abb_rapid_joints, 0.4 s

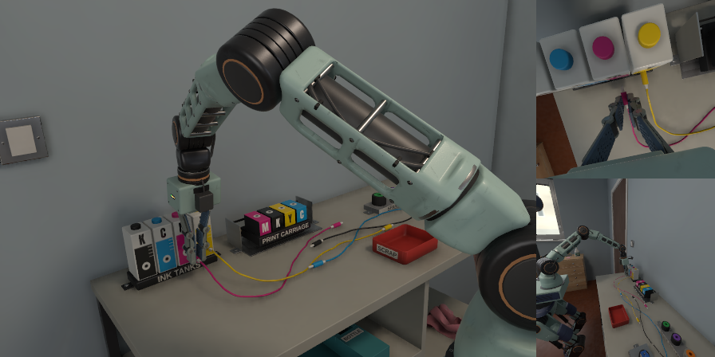R joints -34 49 -40 80 36 54 -14, 652 103 68, 17 1 -99, 3 -100 0, 10. Torso joints 337. Base. Camera -146 447 496, 79 -54 -30, -58 -81 -6
MoveAbsJ [-34.3,49.3,-40.2,79.6,36.0,53.8,-14.3], vmax, fine, tool0;
g_MoveTo 10.3;
Set_torso [336.5];
Set_base [0.0,0.0,0.0];

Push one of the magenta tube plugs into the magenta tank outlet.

MoveAbsJ [-34.3,49.9,-40.4,78.8,36.3,53.6,-13.1], vmax, fine, tool0;
g_MoveTo 0.4;
Set_base [0.2,0.0,0.0];
